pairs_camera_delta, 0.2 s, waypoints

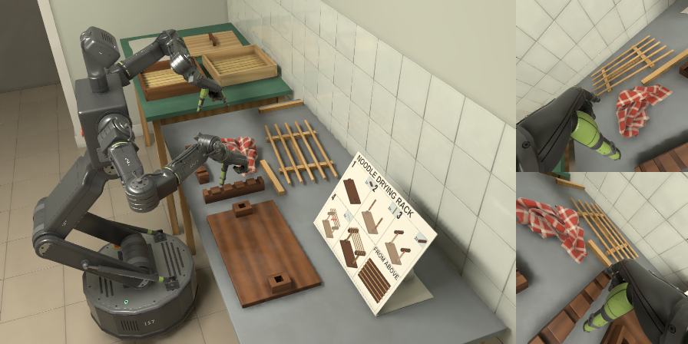R -83 13 1828, 2 78 63, 77 -41 48, 71, tips 15 -12 123, 15 104 124, 6 43 75, -10 40 66, -21 39 60. L -175 -256 1977, 3 81 59, -95 21 -24, 71, tips 15 12 123, 15 -104 124, 6 -43 75, -10 -40 66, -21 -39 59. Base. Camera 1166, -3 -81 -59

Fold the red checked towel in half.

R: position x=+14 y=-22 z=+27 rotation rx=-0.2 ry=-1.8 rz=-2.6 thumb thumb_x=+0 thumb_y=+0 thumb_z=+0 index index_x=+0 index_y=+2 index_z=+0 middle middle_x=+0 middle_y=+0 middle_z=+0 ring ring_x=+0 ring_y=+0 ring_z=+0 little little_x=+0 little_y=+0 little_z=+0 | L: position x=+0 y=+0 z=+0 grip=+1 thumb thumb_x=+0 thumb_y=+0 thumb_z=+0 index index_x=+0 index_y=-2 index_z=+0 middle middle_x=+0 middle_y=+0 middle_z=+0 ring ring_x=+0 ring_y=+0 ring_z=+0 little little_x=+0 little_y=+0 little_z=+0
